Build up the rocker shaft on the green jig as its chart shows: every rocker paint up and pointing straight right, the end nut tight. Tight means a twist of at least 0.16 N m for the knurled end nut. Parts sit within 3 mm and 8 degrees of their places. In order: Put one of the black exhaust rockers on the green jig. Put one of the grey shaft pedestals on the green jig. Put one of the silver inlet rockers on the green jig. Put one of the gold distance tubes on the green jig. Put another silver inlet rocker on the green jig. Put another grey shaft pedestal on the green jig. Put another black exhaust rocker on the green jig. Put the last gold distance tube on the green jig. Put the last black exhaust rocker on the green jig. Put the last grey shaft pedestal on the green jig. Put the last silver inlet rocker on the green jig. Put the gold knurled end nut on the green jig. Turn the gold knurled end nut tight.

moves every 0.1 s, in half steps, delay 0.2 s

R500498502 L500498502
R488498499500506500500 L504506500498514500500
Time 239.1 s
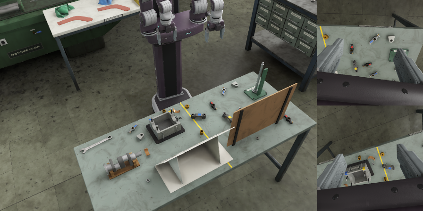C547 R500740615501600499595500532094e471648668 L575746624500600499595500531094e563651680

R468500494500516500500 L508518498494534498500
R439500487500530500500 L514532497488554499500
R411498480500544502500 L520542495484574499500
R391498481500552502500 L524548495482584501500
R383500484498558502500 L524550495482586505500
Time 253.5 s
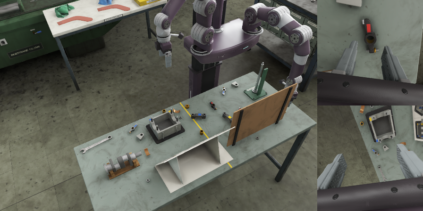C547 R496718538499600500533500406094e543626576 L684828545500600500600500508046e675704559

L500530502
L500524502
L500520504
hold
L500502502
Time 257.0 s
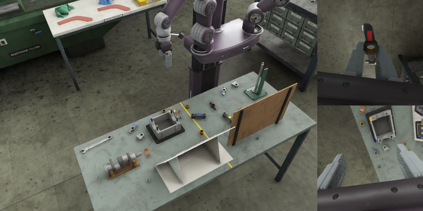C547 R496718539499600500533500406094e543626576 L744764593500600500479500598025e696659606

hold
B497496500
B491488500
B485479501
B480470501
B475463501
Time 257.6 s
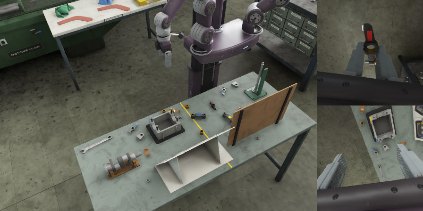C547 R496718539499600500533500406094e540626576 L743765593499600500479500598025e693660607

B470457501
B466452501
L500498502 B463448501
B462445501
B461444501
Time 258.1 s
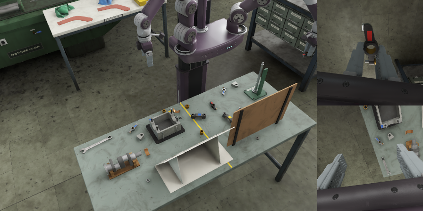C547 R469718542499600500533500406094e515626579 L716764597500600500479500598025e668659611

B461445501
B463447501
B466450501
B469455501
B472461501
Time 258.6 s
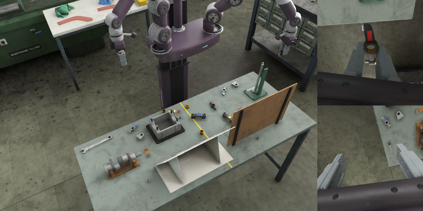C547 R436719546500600500534500406094e480626584 L684764602500600500479500598025e633660616

B477468501
B483476500
B489485500
B495493500
hold
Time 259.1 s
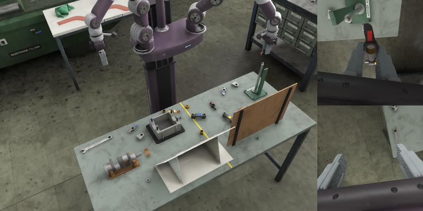C547 R408719550500600500534500406094e456626587 L656763607500600500478500598025e609660620

hold
hold
hold
hold
hold
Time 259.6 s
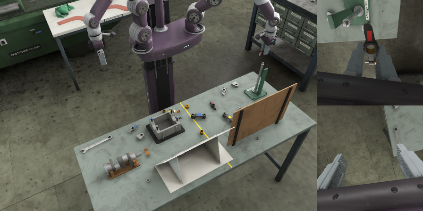C547 R408718550499600500534500406094e454626587 L655764607500600500478500598025e607660620

hold
hold
hold
hold
hold
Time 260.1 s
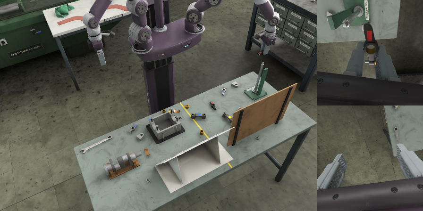C547 R408718550499600500534500406094e454626587 L655764607500600500478500598025e607660620

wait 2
L495502480500498500500
L494506456500496500500
L491508442500496500500
L491510438498496500500
L494520454498496500500
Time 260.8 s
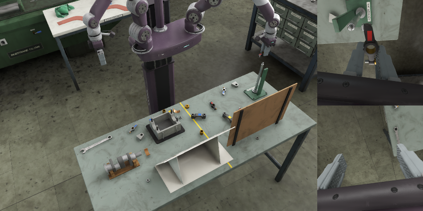C547 R408718550499600500534500406094e454626587 L654765604499600500477500597025e607661617

L495526476
L498528492
L498526500
L498520502500500500500
L498514502
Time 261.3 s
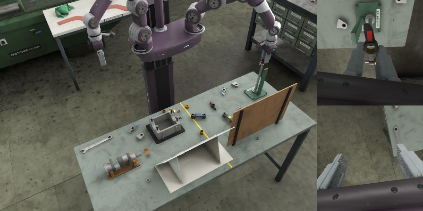C547 R408718550499600500534500406094e454626587 L653771592499600500474500597025e608666611

L498510500
L498508500
L498504502
hold
hold
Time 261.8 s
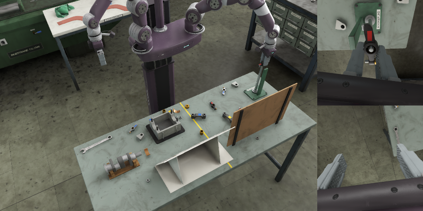C547 R408718550499600500534500406094e454626587 L653776592499600500474500597025e610669610

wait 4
L498496500
hold
hold
hold
L498510502503500490508
L500518502505500480500
L500512502507500472500
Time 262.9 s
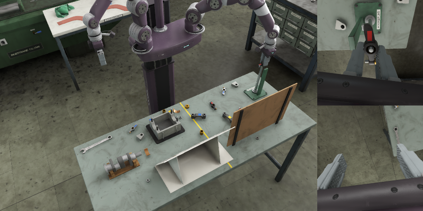C547 R408718550499600500534500406094e454626587 L653776592499600500474500597025e610669610

L500500502508500468500
L500496502507500474500
L500496500505500482500
L498496502505500484500
L498498502503500484500
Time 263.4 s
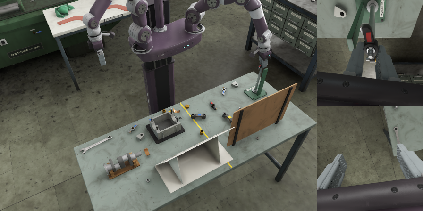C547 R407718550499600500534500406094e454626588 L654779592521598506474500597025e605667607

L498498500503500484500
L498496500505500484500
L498496502505500484500
L498496502503500484500
Re498500500 L498498502505500478500e472516495
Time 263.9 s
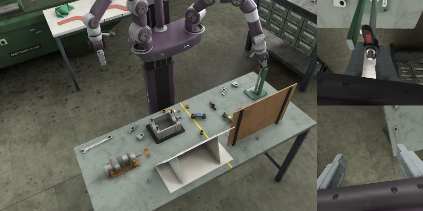C547 R408718550499600500534500406094e454626588 L654778592538592510474500597025e600668605

L498498502508500470500
L500496502508500468500
L500498502508500470504
L500516502505500480500
L500540502
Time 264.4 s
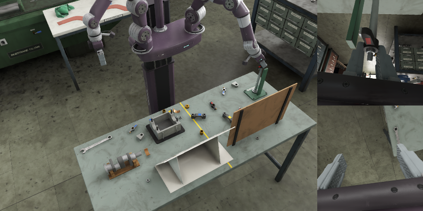C547 R408718550499600500534500406094e454626587 L654778592558580516474500597025e591673604

L500564502
L500582502
L498590502
L498590502
L498590502
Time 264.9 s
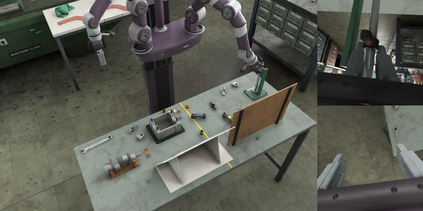C547 R407718550500600500534500406094e454626587 L654791592565574518474499596025e591687601

Re500500498 L498590502e514582491
L498590502
L498586502
L498570502
L498552502
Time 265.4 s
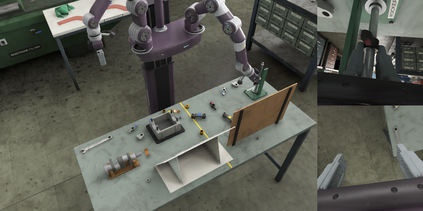C547 R407718550500600500534500406094e454626587 L654813592565574518474499596025e594710599

L498532502
L498518502
L498514502
L498512502
L498508502
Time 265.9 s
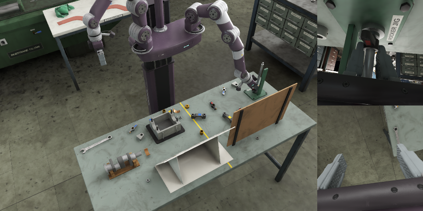C547 R408718550500600500534500406094e454626587 L654829592565574517474500597025e594723599

hold
hold
hold
L498504502500506502500
L498504502500512502510
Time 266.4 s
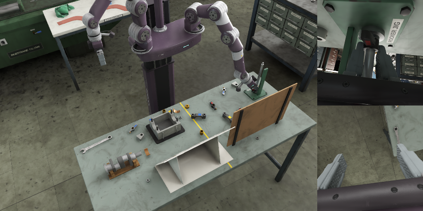C547 R407719550500600500534500406094e454626587 L654830592565574517474500597025e594725599

L498504502500510502507
hold
hold
L496494500
L486482499
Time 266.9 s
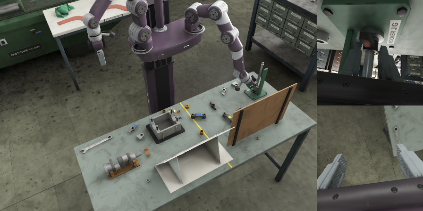C547 R408718550499600500534500406094e454626587 L654831592566574513480500598032e593725601

L472468497
L464460494
L459458490504502502500
L445468473517510511500
L428478454531520522500
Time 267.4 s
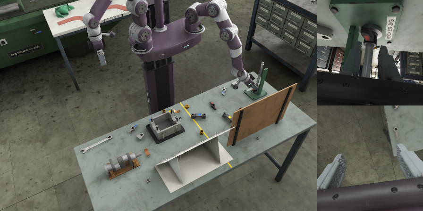C547 R408718550499600500534500406094e454626587 L649825591566574513480500598032e591718600

L413488438536528532500
L401494433536532536529
L395496433530534539500
L391494433524534541500
L389494436518536539500
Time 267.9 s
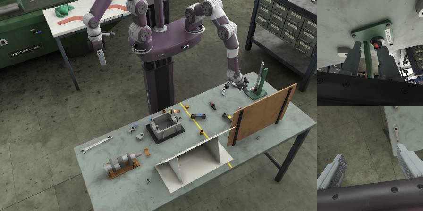C547 R407718550499600500534500406094e454626587 L632820580555581520498477597034e584707584

L387492440514536537500
L385490442510534538500
L385490442506534538500
L385488444502536536500
L383486448500536534500
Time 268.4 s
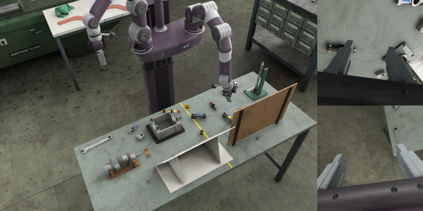C547 R407718550499600500534500406094e454626587 L599818560530593522543467584061e573699569

L383484450498536534500
L383480450496538532500
L385476452493548528500
L390474455491560526500
L404474461491574520500
